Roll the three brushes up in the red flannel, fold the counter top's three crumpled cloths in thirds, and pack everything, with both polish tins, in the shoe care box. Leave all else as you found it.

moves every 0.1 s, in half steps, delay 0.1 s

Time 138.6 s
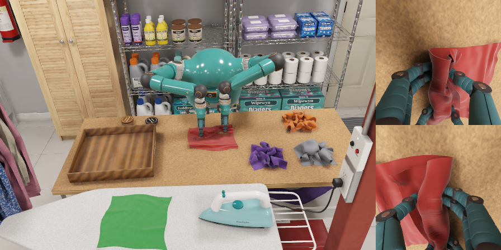C536 R500773615500600495505505600044t500453645i512516647m488513647e431711647 L531771614499599486495486401025t500525644i512482646m488484647e600692645

Rt500501500i500493499
R500500500t500501500i500493499m500499500
Ri500492499
Rt500501500i500492499
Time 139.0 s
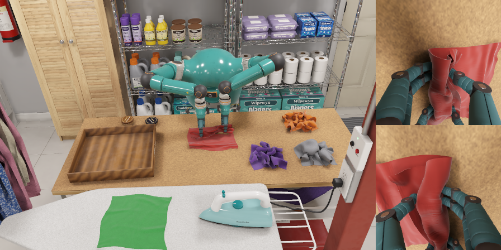C536 R501773615500600495505505600044t500452645i512513648m488512647e431711647 L531771614499599486495486401025t500525644i512482646m488484647e600692645

Rt500503500i500496498m500498499 L500504500500500500500
R500496502492500500500t500510500i500492496m500494498e495490505 L500502502492500500500
R501492506480500500500t500515499i500489494m500490496e486478513 L501498504484500501500
R500490508472500502500t500517499i500487495m500489496 L501494506478500501500
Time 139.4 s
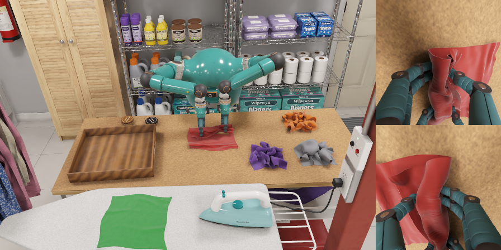C536 R501772615500599488505512599041t500453645i512511647m488510646e430708649 L532771615499598480495480402025t500526644i512482646m488484647e601691646

R500492508472500502500 L499492506476502501500
R500492508474500501500t500513500i500493498m500492497 L499494506476502501500i500510497
R500494508474500501500i500493498 L499496506476500501500
R500498508472500502500m500495499 L501496506474500501500t500493499i500506499m500507498e506502501
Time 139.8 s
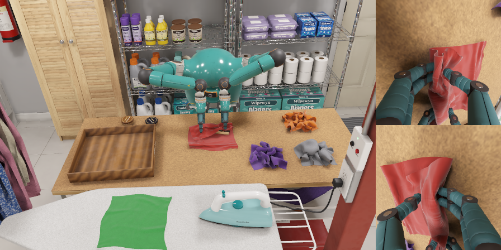C536 R501770617498593464505536593027t500461645i512504645m488506645e428705651 L532769616498591459495459409006t500515642i512492643m488492644e601687648

R502498508470500502500i500495499 L501496506472500502500
R502496508470500502500t500504499i500497500m500496499 L501498506472500502500t500496500i500504500m500505499
R502496508470500502500t500504499i500497500m500496499 L499498506471500500500t500495499i500505499m500505499
R500498508470500502500t500503499i500497500m500496500 L500498508469500500500i500505499m500505499
